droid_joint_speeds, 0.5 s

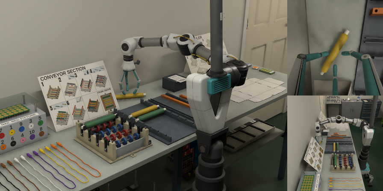R joints 105 14 -121 39 -62 80 47, 752 -113 49, 0 0 -100, -89 46 0, 53, tips 0 -33 199, 28 16 200, -28 16 199. Torso joints 275. Base. Camera -1076 1393 1033, 69 -61 -39, -66 -75 1

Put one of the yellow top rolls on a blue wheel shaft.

[-0.07, -0.01, 0.00, -0.02, -0.01, -0.05, -0.01, 0.70, 0.000, 0.000, 0.000, 0.000, 0.000, 0.000, 0.000, 0.000, 0.000, 0.000, 0.000, 0.000, 0.000]
